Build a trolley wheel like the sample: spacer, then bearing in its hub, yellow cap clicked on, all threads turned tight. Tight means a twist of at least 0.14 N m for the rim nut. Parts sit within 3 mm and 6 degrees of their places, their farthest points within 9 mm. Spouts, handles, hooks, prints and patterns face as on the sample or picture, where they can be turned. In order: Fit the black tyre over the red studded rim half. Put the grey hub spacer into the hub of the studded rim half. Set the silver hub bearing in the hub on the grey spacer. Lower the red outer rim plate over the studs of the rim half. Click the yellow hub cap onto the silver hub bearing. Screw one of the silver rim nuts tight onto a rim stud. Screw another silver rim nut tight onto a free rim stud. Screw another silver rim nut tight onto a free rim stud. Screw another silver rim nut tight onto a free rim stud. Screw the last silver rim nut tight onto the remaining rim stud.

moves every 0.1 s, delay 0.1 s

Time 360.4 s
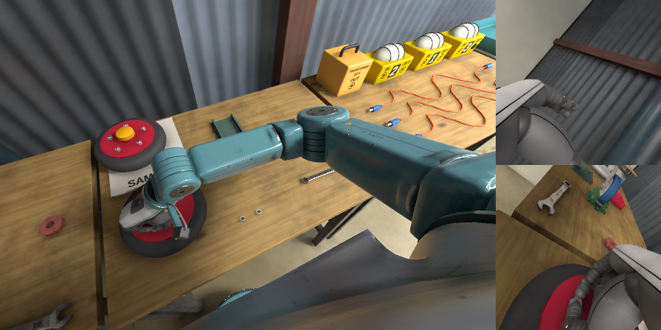C554 R445623295500600500401500490002t518534606i518557608m506544563e536575325 L362479272466497594591526533096t515512623i521394624m504394625e378525178 E475554

R501502501500539500500i502491495
R501502501500538500500t500506497i501493496
R502500500500526500500t500502499i500498499m500499500
R502499501500509500500t500499500i499500500m500499500
R501499501500482500500t500498500i500501500
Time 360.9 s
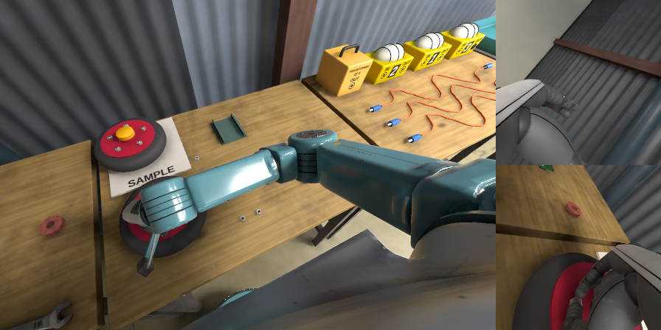C554 R445623295500600500410500543002t517534606i518558608m506545563e533584318 L362479272466497594591526533096t515512623i521394624m504394625e378525178 E475554

R500500500500460500500t500497500i500502500
R500500500500449500500t500497501i500503500e511470522
R500500499499448500500t500499500
R499499500499450501500
R498499500499452501500i500499499m500500503
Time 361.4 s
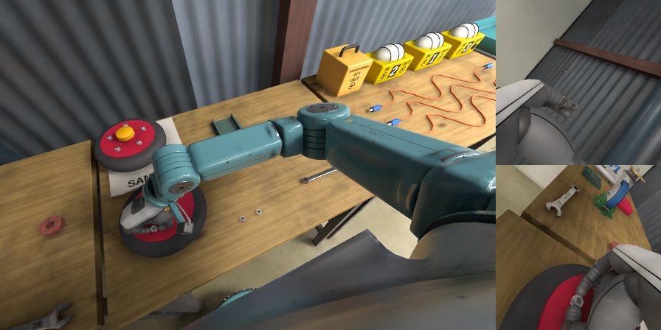C554 R445624294501600500404501473007t517531606i518561608m506544563e536574325 L362479272466497594591526533096t515512623i521394624m504394625e378525178 E475554

R498498500499464501500t500505500i500496499m500499511
R499498499499481501500
R500500500500506500500e504506499
R501501500500531499500t500499500i500499500e515523494
R501501500500547500500t501507496i501492496m500500499e519532489
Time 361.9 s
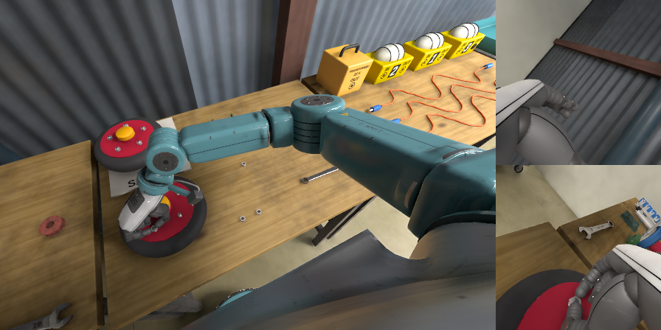C554 R445623295500600500417500445002t517535607i518559608m507543573e532570326 L362479272466497594591526533096t515512623i521394624m504394625e378525178 E475554

R501501501501553500500t502512493i503487492m500500497
R501501502501554500500
R501501501500554500500t501513493i503485491m500500497e491523482
R501500501500544501500t500507497i501492496m500500499
R501500501501524501500t499500500i499500500m500500502
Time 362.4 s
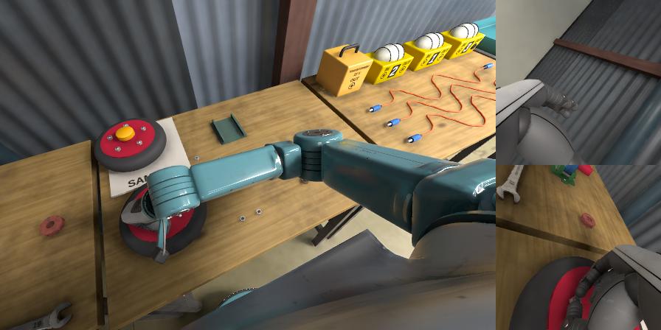C554 R445623295501600499405501532001t518535606i519559608m507543570e535584319 L362479272466497594591526533096t515512623i521394624m504394625e378525178 E475554

R500500501501497500500t499499500i499501500
R500501501500470500500t500498500i500502500m500500502
R500501500500453500500t500497501i500502500
R499500500500447500500t500498500
R499499499499447500500t500499500i500501500
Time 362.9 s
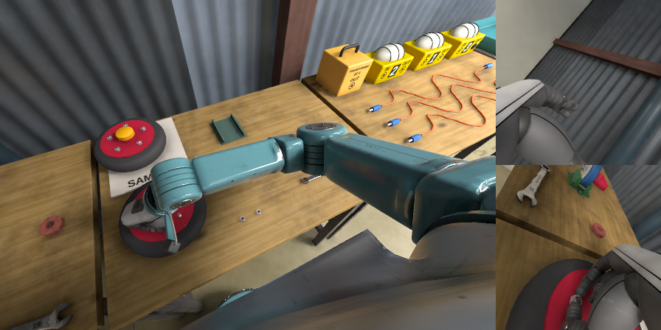C554 R445624295501600501400501499004t518533606i518561608m507543572e536582321 L362479272466497594591526533096t515512623i521394624m504394625e378525178 E475554

R499499499499449500500t500501499e487472511
R499499500499457501500t500504500i500496499m500500502
R498499500499475501500t500504499i500495498m500500501
R500500499499497500500t500500501i500498500m500500502
R500500500500523500500t500501499i500497499
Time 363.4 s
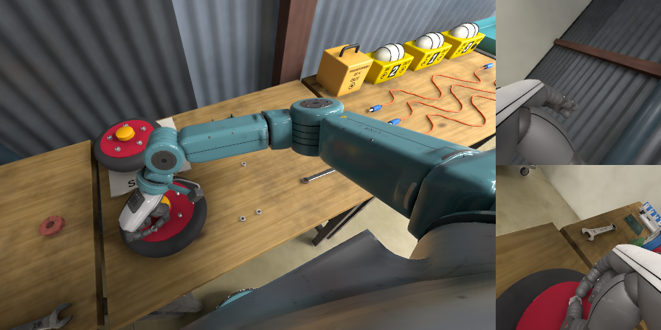C554 R445623295500600500423500437001t518535606i518559608m507543573e532571325 L362479272466497594591526533096t515512623i521394624m504394625e378525178 E475554

R501501501500541500500t501503498i501497498m500500499e516510500
R501501500500549500500i501497498
R501500500500551500500i501496498m500500498
R500500500501552501500t500503499m500500498
R500500501501550501500i500497499
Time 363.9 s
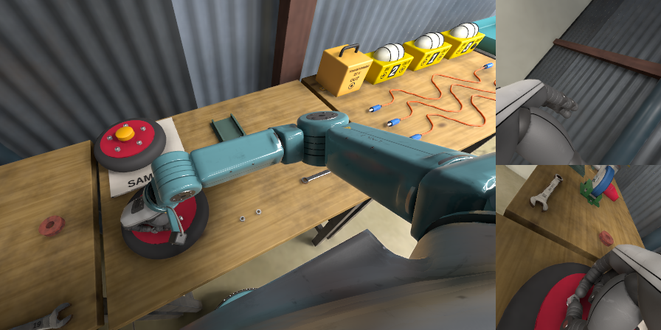C554 R445624295501600500400501506001t518534605i519558607m507543572e536577324 L362479272466497594591526533096t515512623i521394624m504394625e378525178 E475554

R500500501500534501500t500501500i500499500m500501500
R499500501500512500500t500500499i500501500m500500501
R499501501500483499500t500499500i500502500
R498501500500460499500t500498499i500503500
R499501500500449500500
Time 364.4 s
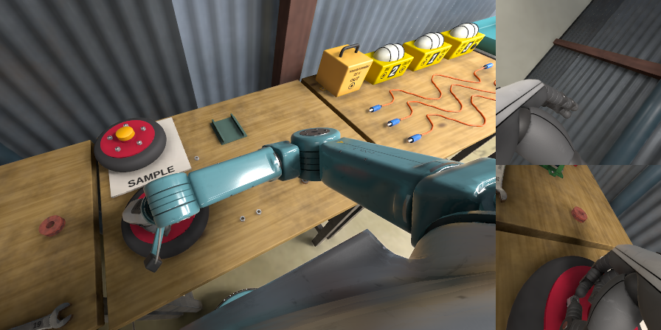C554 R445624295500600500404500527003t518533606i519559607m507543572e534583319 L362479272466497594591526533096t515512623i521394624m504394625e378525178 E475554

R499500500499448500500
R499499500499450500500i500501500m500500501
R499499500499452501500t499499501m499500502e485475507
R498499500499463501500t499504501i499500500
R499498501499481501500i499500500
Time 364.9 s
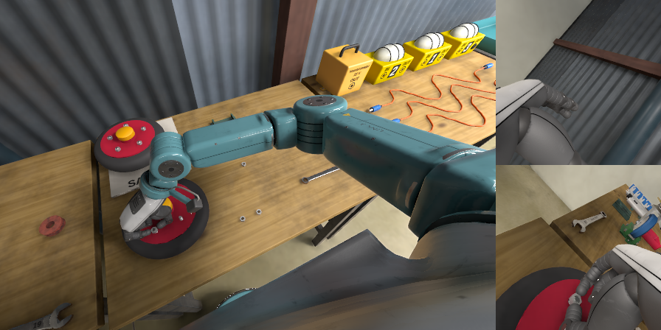C554 R445624294500600500417500444006t518531605i519561607m506543574e533571326 L362479272466497594591526533096t515512623i521394624m504394625e378525178 E475554

R500499500500506500500e504505500
R500500501500531500500t500499500e515521496
R500501501500546500500t500505497i501493497m500501499e518530491
R501500501500552500500t501508495i502490495m500500497
R501499500501554500500
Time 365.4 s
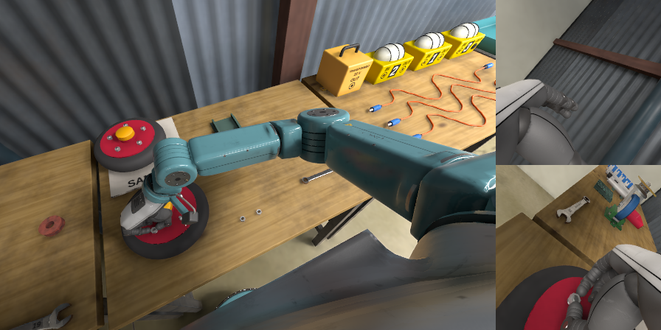C554 R445624295501600500403501477002t518535606i518560607m506543573e536576324 L362479272466497594591526533096t515512623i521394624m504394625e378525178 E475554

R500499500501555500500t502509495i502491496m500500497e489523481
R500499500501544501500t501505498i501496498m500500499
R499499500500524501500t501501500i500501500m500500502
R499500499500497500500t500499500i499503501m500500502
R498500499500469500500i499503501
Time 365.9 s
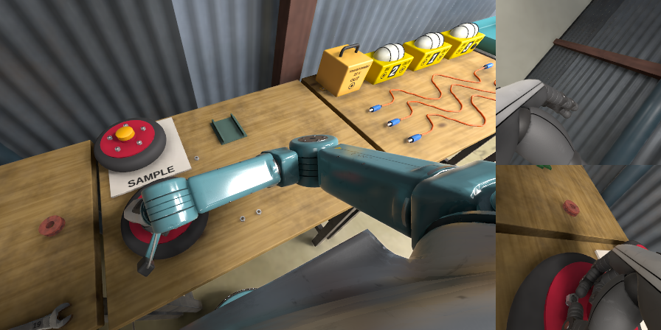C554 R445623295500600499410500543001t517534606i519558606m506543572e533586317 L362479272466497594591526533096t515512623i521394624m504394625e378525178 E475554

R499501500501452500500e512473523
R499500501500447500500
R499499500499447500500
R499499500499449500500
R499499500499457501500t501501500i500501500m500500502e484483502
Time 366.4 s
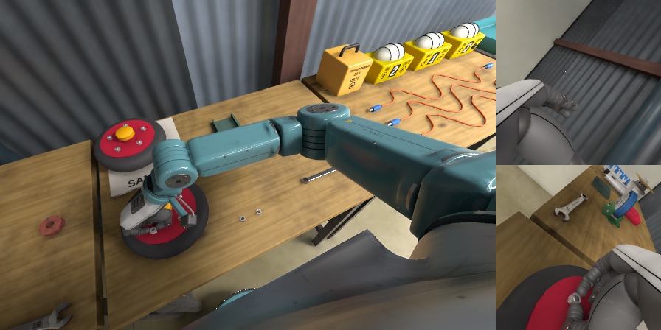C554 R445623294501600500407501462004t517534606i518561607m506543572e536574325 L362479272466497594591526533096t515512623i521394624m504394625e378525178 E475554

R499499499499475501500t501504499i500496499m500500501
R500500500500498500500t502512495i502490495m500500498
R500501500500524500500t501518490i503484491e512518496
R501501501500542500500t502515491m500500497e519531491
R502501501500551500500t502516491m500500497
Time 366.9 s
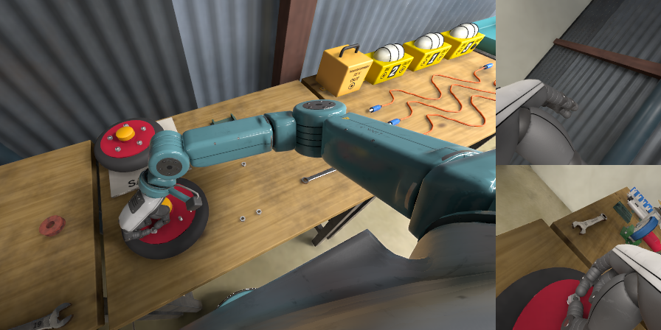C554 R445623294500600500411500455000t517536606i520560607m506543571e533572325 L362480272466497594591526533096t515512623i521394624m504394625e378525178 E475554

R502501501500554500500t503516490i501484491m500500497
R501501501500555500500m500500497
R500501501500549500500t502511494i500488494m500500499e486521480
R500501501501530500500t501503499i501497499m500500501
R499501501501506500500t500500499i501501500m500500502
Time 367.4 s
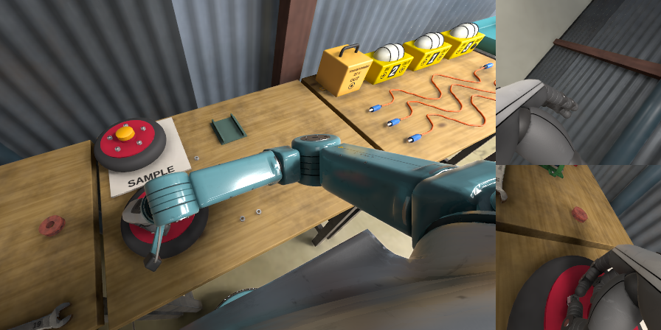C554 R445623295500600499408500540000t518536606i519559607m506543568e534586317 L362479272466497594591526533096t515512623i521394624m504394625e378525178 E475554

R499502501500478500500t500499500i501502500
R499502501500457500500
R499501501500448500500
R499500500499447500500i501501500
R499499499499448500500e490471513
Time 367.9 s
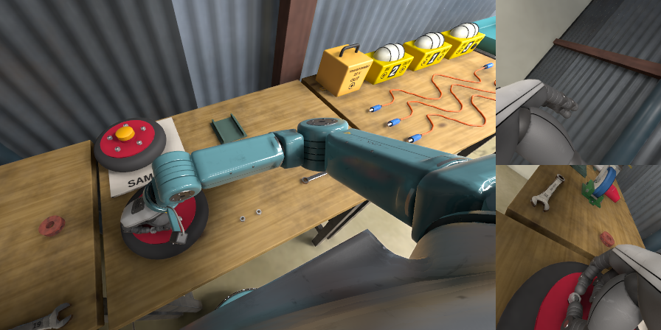C554 R445624295501600500401501486003t518535606i521561607m506543569e537580322 L362479272466497594591526533096t515512623i521394624m504394625e378525178 E475554

R499499500499453501500
R499498500499470502500i500500499
Re494495500
R500500500500498500500
Ri500499500
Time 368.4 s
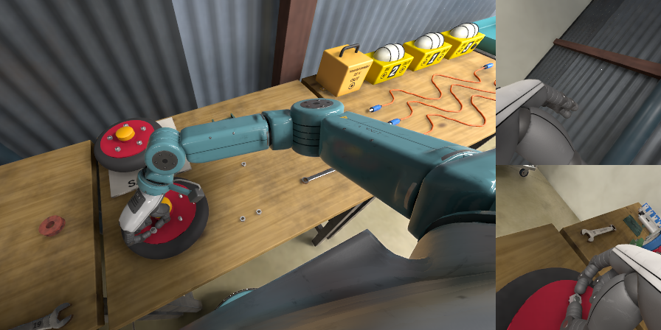C554 R445624294500600500422499437003t518535606i521562607m506543569e532571325 L362479272466497594591526533096t515512623i521394624m504394625e378525178 E475554

hold
hold
R499499499500505500500t499501500i497501501m500500505
R499499498500513500500t500502499i497499500m500500504
R500500499500527500500t500503498i498497499m500500502e511509500
R501500500500540500500t500503498m500500499
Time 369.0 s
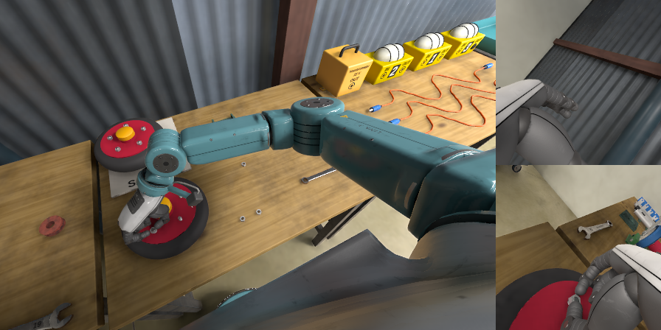C554 R444623294500600500417500444002t518535606i519562607m506543573e532571326 L362480272466497594591526533096t515512623i521394624m504394625e378525178 E475554

R501500500500548500500t500502499m500500498
R501500500500552500500t501503499
R501500500500554500500i500497499m500500498
R500500500501553500500
R500500500501538500500t500501499i500499499m500501500
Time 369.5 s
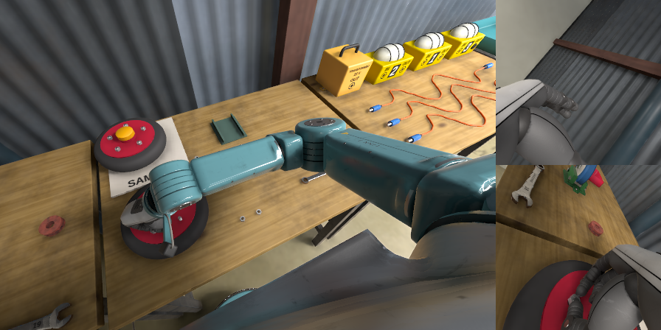C554 R445623294500600499403501522001t518536606i519560607m506543571e535581321 L362479272466497594591526533096t515512623i521394624m504394625e378525178 E475554

Rt499500500i500501500m500500501
R499500500500489500500t499499500i500502500
R499501500500464500500
R499501500500450500500
R500500500500446500500
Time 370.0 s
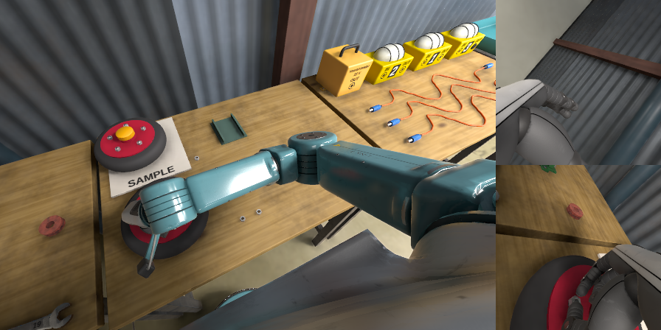C554 R445623294500600500405500533003t517534606i518561607m506543571e533583319 L362479272466497594591526533096t515512623i521394624m504394625e378525178 E475554

R499499500499447500500
R499499500499450500500t501500500i500501501m500500503
R499499500499462501500t501502500i500496501e488478506
R499499500499480501500
R500500500500506500500t501500500i499500500e503508498
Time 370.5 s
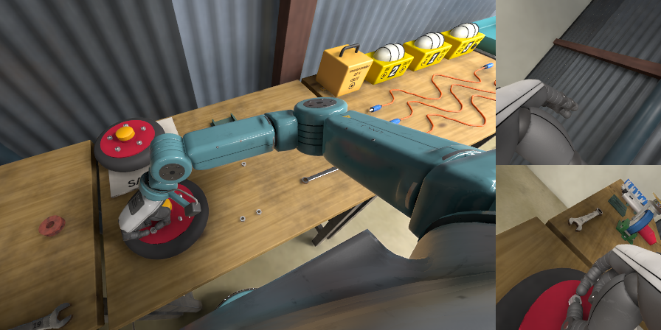C554 R445623294500600500414500449003t517534606i518562608m506543573e533570326 L362479272466497594591526533096t515512623i521394624m504394625e378525178 E475554

R501501500500531499500t501506497i501496497m500500499e512525493
R501501501500547500500t502514492i503488492m500500497
R501500501500553500500t501512494i502490494
R501500500500554501500i501489494m500500497
R500500500500554501500t501512494i500488494m500500497
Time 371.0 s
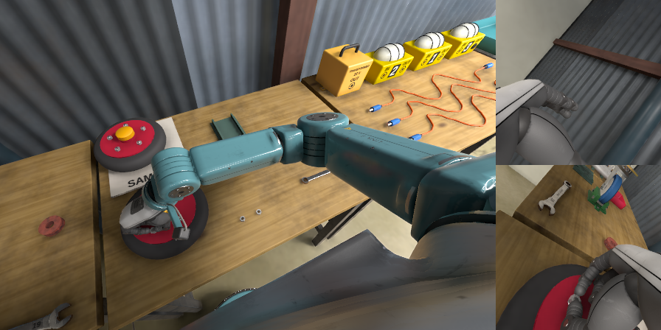C554 R445623294501600500400501498001t518536606i520560608m506543572e536579323 L362479272466497594591526533096t515512623i521394624m504394625e378525178 E475554

R500500501501544501500t500506497i501494497m500500499
R500500501501524500500t499500500i502500500m500500501
R499500501500497500500t500499500i501501500m500500502
R499500501500470500500t500498500i501502500
R499501501500453500500i501502500
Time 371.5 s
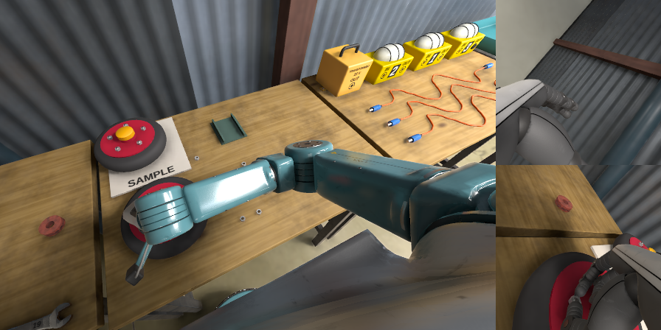C554 R445623294500600500413500550002t518535606i520560608m506543571e531587315 L362479272466497594591526533096t515512623i521394624m504394625e378525178 E475554

R499501500500447500500
R499499500499447500500t499499500i499501500m500500502
R499499500499449500500t499498500
R499498500499457501500t499503500i498496500m500500503e488475509
R499499499499475501500t500504499i499496498m500500501
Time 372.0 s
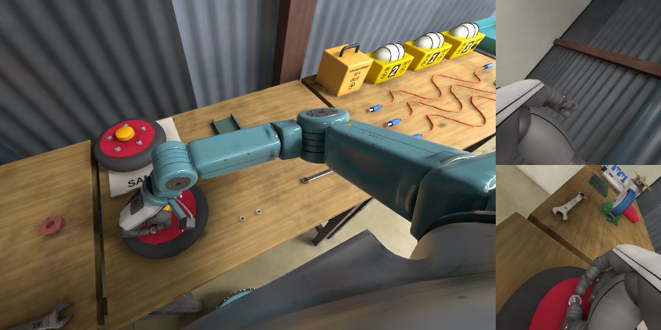C554 R445624294501600500406501465005t518533606i519562608m506543573e535574325 L362479272466497594591526533096t515512623i521394624m504394625e378525178 E475554

R499499500500497500500t500500501i499499500m500501501
R501501501500523500500t500500499i500498499e509509498
R501501501500541500500t502509495i502490495m500500498
R501500500500550500500t502513493i503486493m500500497
R501500501500553500500t502513493i503486492m500500497
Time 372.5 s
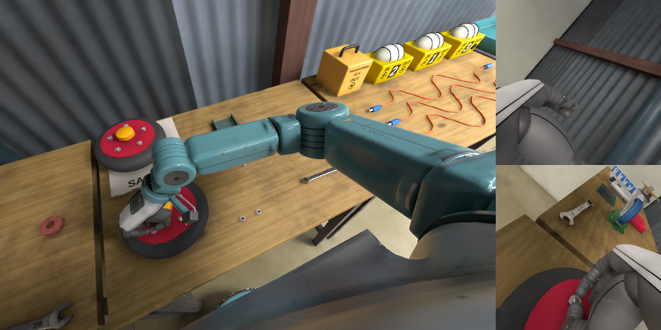C554 R445624294500600500404500473002t517535606i518560607m506544574e536574325 L362479272466497594591526533096t515512623i521394624m504394625e378525178 E475554

R501500500500554500500t502514492i502485491m500500497
R501500499501549501500t502511494i499488493
R501500500501532501500t501503499i500497499m500500501
R500500501500509500500t501499500i502501500
R499501500500480499500t501498500i501502500
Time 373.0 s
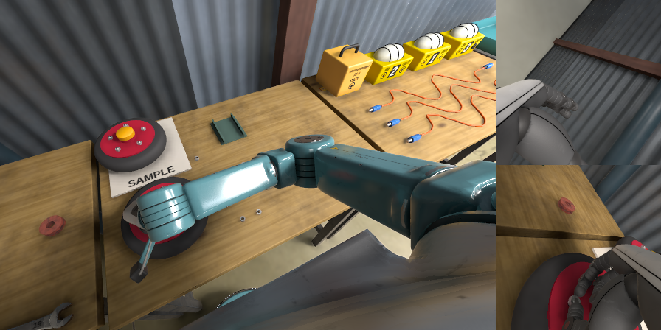C554 R445623294499600500415500552002t517535606i521559608m506543570e531586316 L362480272466497594591526533096t515512623i521394624m504394625e378525178 E475554

R499501500500458499500
R500500500500448500500i500502500
R500500500499446500500
R499499500499448501500t500499500i498501500m500500502
R498498500499452501500t500502500i497498500m500500503e489472511
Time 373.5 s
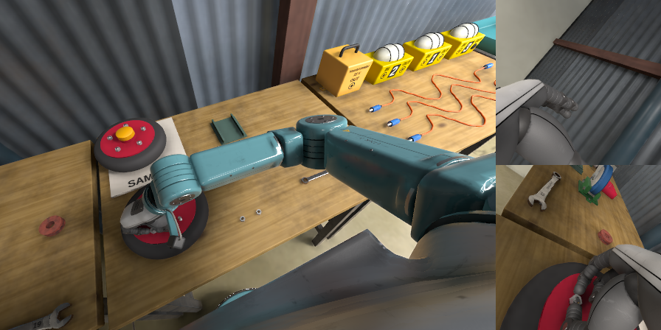C554 R445624294501600500401501489005t517533606i521561608m506544572e536577324 L362479272466497594591526533096t515512623i521394624m504394625e378525178 E475554

R498499500499467501500i497498499m500500502
R499499500499487501500t501508496i500492496m500500499
R501500499500514500500t500503500i500497500m500500501e507514496
R501501500500537499500t500502499i500497499m500500499e513524492
R501501501500549500500t501503499i500497499m500500499
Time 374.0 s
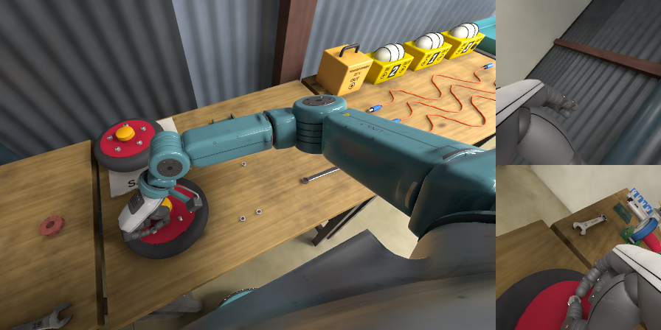C554 R445623294500600500412500452002t517534606i519559607m506544573e534572326 L362479272466497594591526533096t515512623i521394624m504394625e378525178 E475554

R501501501501553500500t501504498i500496498m500500497
R501500501501555500500t501504498i501495498
R501500501500554501500
R501500501500539501500t500502499i500498499m500500501
Rt499500500i500501500
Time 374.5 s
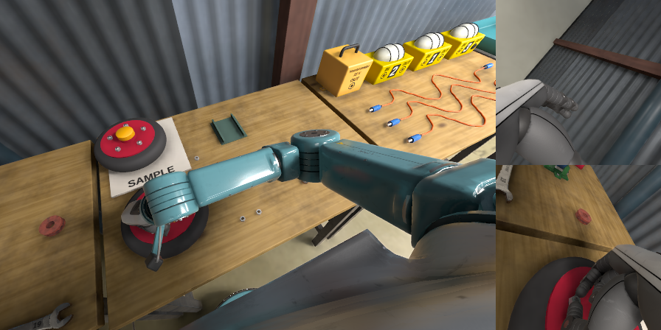C554 R445624294501600499408501540001t518535606i518559607m506543571e533585317 L362479272466497594591526533096t515512623i521394624m504394625e378525178 E475554

R500500501501489500500t500499500i500502500
R499500500501464500500t500498500
R499500500500450500500
R499500500499446500500
R499499500499447501500
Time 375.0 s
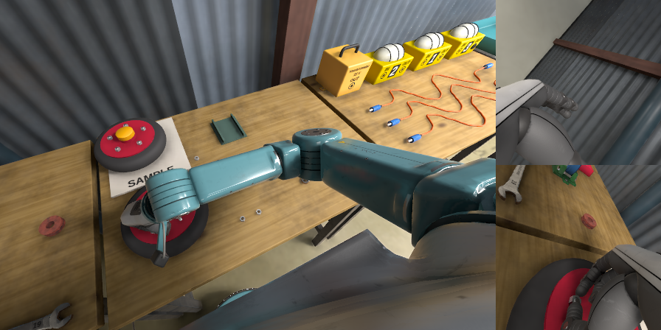C554 R445624294501600501401501514004t517533606i518561607m506543572e535582320 L362479272466497594591526533096t515512623i521394624m504394625e378525178 E475554

R499499500499450501500i499501500m500500502
R499499500499463501500i499500500e488478508
R498498500499480501500t501506498i501494498m500500501
R499499500500505500500t502514493i503487493m500500497e502501500
R501500500500529500500t503520488i504482488e511512497
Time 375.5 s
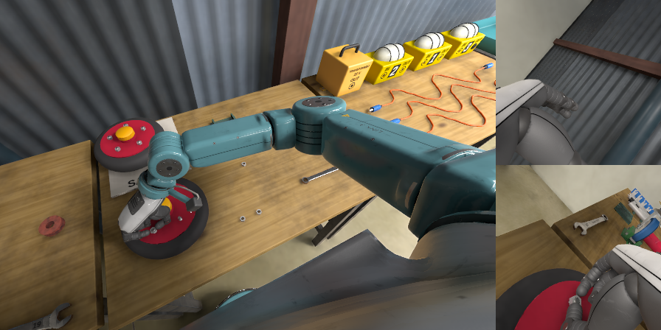C554 R445623294500600500416500446003t517534606i518560607m506543574e533570326 L362479272466497594591526533096t515512623i521394624m504394625e378525178 E475554

R502501500500545500500t500502499i500497499m500500501
R502501500500552500500t502510495i501490495m499500500
R501501500500554500500t502518490i503483490m500500497
R501501500500555501500t503520488i504481488m500500497
R501501500500546501500t501512494i501489494m500500499
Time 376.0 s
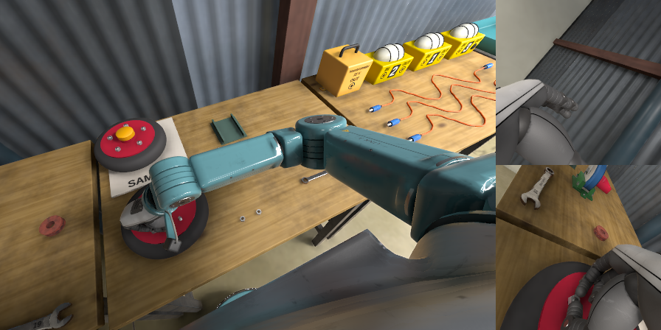C554 R445624294501600500401501514001t518535606i519559607m506543571e535580322 L362480272466497594591526533096t515512623i521394624m504394625e378525178 E475554

R500501500500527501500t500501499i500499499m500500502
R500501501500500500500t500499500i500501500
R499501501500473500500t500498500i500502500m500500502
R499501500500455500500e517476524
R499500500500448500500m500500501
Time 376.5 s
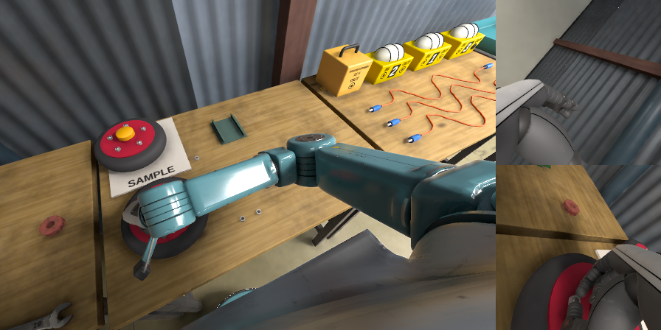C554 R445624294501600500408501538002t518535606i518560607m506543571e533584318 L362480272466497594591526533096t515512623i521394624m504394625e378525178 E475554

R499500500499447500500
R499499500499450501500
R498498500499457501500
R498498500499474501500
R499499500499490501500t500499500i500501500m500500501
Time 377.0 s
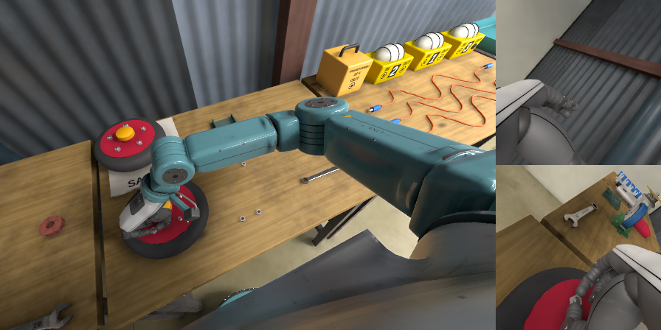C554 R445624294501600500411501454004t518533606i518561607m506543572e534571326 L362479272466497594591526533096t515512623i521394624m504394625e378525178 E475554

hold
R501500500500500500500m500500502
hold
R500501500500502500500t500502500i500498500
R500501500500507500500t501506498i501495498m500500499
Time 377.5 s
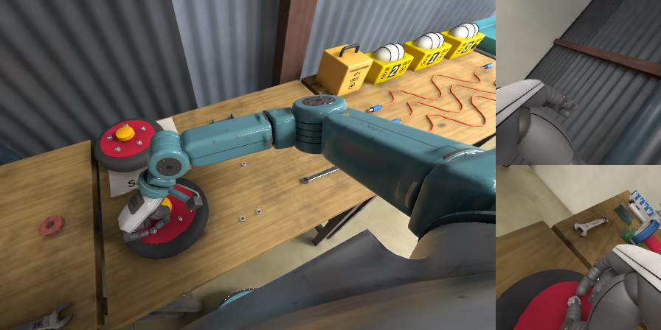C554 R445623294500600500416500446005t517533606i518562607m506543574e533570326 L362479272466497594591526533096t515512623i521394624m504394625e378525178 E475554

R501501500500519499500t500502500i500498500m500501500
R501500501501533499500t500503499i500497499
R501500500501543500500t501510495i501490495m500500498
R501500500500548500500t502517489i503483489m500500497
R501500500500550501500t503519488i504481488
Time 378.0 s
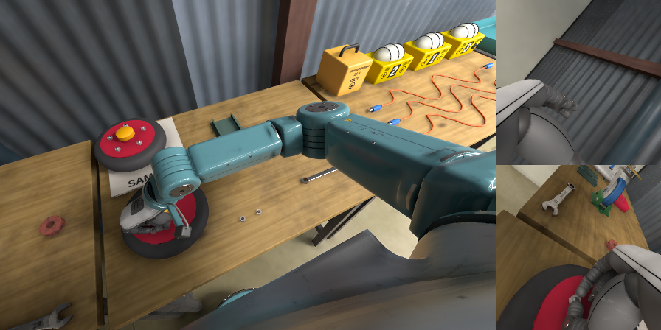C554 R445624294501600501400501493001t518536606i518560607m506544573e535573325 L362479272466497594591526533096t515512623i521394624m504394625e378525178 E475554

R501500500500550501500t502520487i504480487m500500497
R500500500500540501500t500511494i501489494m500500499
R500500500500522500500t499500500i499500500m500500501
R499500501500496499500t500499500i500501500
R499501501500470499500t500498500i500502500
